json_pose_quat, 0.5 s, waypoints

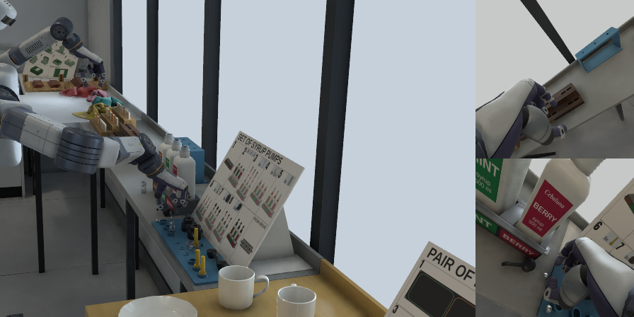R 537 -256 32, 0 0 -100, 100 0 0, 11, tips 17 28 106, 18 66 108, 6 44 74, -10 41 66, -22 39 59. L 419 424 312, 0 0 -100, -100 0 0, 23, tips 15 -21 124, 15 -73 126, 6 -43 74, -10 -40 66, -22 -39 59. Base. Camera 44 -1988 659, 36 90 -25, 93 -36 4
{"right": {"position": [0.537, -0.256, 0.032], "rotation": [0.001, 0.706, 0.709, 0.002], "gripper": 0.011, "thumb": [0.017, 0.028, 0.106], "index": [0.018, 0.066, 0.108], "middle": [0.006, 0.044, 0.074], "ring": [-0.010, 0.041, 0.066], "little": [-0.022, 0.039, 0.059]}, "left": {"position": [0.419, 0.424, 0.312], "rotation": [0.001, 0.707, -0.708, 0.001], "gripper": 0.023, "thumb": [0.015, -0.021, 0.124], "index": [0.015, -0.073, 0.126], "middle": [0.006, -0.043, 0.074], "ring": [-0.010, -0.040, 0.066], "little": [-0.022, -0.039, 0.059]}, "base": [0.000, 0.000, 0.000]}

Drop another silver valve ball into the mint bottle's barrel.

{"right": {"position": [0.536, -0.255, -0.005], "index": [0.017, 0.066, 0.108], "little": [-0.021, 0.039, 0.059]}, "left": {"position": [0.419, 0.425, 0.313], "rotation": [-0.003, 0.707, -0.708, 0.001], "index": [0.015, -0.074, 0.125], "middle": [0.006, -0.044, 0.074], "ring": [-0.010, -0.040, 0.065], "little": [-0.021, -0.039, 0.059]}}
